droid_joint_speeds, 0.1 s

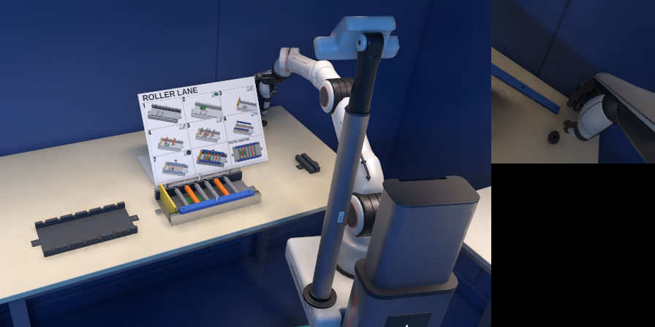R joints -5 48 56 0 47 -31, 877 130 50, 0 1 -100, 95 30 1, 35, tips 21 38 176, 34 94 178, 9 94 178, -14 57 93, -31 55 85. Torso joints 421. Base. Camera -1006 612 1054, 81 -19 -55, -18 -98 7

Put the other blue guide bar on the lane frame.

[-0.10, 0.04, 0.02, -0.06, -0.12, 0.17, 0.75, 0.000, 0.000, 0.000, 0.000, 0.000, 0.000, 0.000, 0.000, 0.000, 0.000, 0.000, 0.000, 0.000, 0.000, 0.000, 0.000, 0.000, 0.000, 0.00]
